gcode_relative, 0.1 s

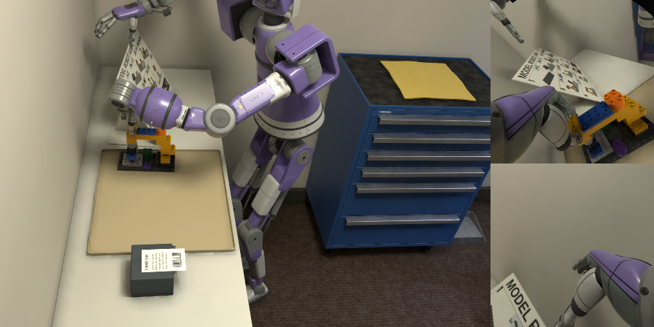R 474 -274 1207, 39 0 -92, 92 0 39, 96, tips 15 -12 123, 21 106 124, 4 106 125, -13 107 122. L 500 -33 1005, 0 -1 -100, 38 92 -1, 25, tips 15 -25 124, 24 -65 125, 7 -66 124, -10 -43 56. Base. Camera 906 1317 1990, -42 -66 -62, -88 46 11

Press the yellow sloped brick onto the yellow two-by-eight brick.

T2 G91 G1 X-0.2 Y0.1 Z-0.8 A0.8 B0.6 C0.0 S10.2
